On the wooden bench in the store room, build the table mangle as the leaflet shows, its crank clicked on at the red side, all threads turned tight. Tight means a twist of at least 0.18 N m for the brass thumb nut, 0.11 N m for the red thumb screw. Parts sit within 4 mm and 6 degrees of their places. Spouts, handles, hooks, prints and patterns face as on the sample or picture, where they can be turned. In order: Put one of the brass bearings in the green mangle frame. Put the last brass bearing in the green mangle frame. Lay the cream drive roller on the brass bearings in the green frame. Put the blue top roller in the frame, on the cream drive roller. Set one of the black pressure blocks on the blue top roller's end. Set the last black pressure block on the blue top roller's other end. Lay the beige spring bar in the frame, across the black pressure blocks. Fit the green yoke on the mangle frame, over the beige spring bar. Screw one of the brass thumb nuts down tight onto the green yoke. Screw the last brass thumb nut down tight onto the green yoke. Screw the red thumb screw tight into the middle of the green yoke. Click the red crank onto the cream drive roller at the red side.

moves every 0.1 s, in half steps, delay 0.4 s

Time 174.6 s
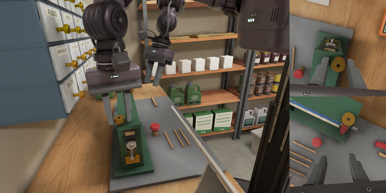C522 R504549395470594483437494578039e536456474 L484552336500600500412500453032e553464312

L504498500500400500500e497504508
L504498500500400500500
L504498500500400500496e497504508
L504500498500400500500
L504498500500408500496
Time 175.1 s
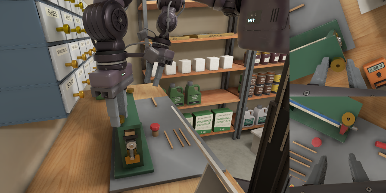C522 R504549395470594483437494578039e536456474 L484552336500600500489500401032e553464312

L504500500500444500500
L504500500500482502496
hold
L504498500500500500496
hold
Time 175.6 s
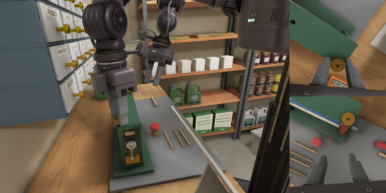C522 R504549395470594483437494578039e536456474 L484552336500600500564500423028e552466312

L504498498500500500496
hold
L504498498500500500496
L504498498500500500505
hold
L504498500500508500500
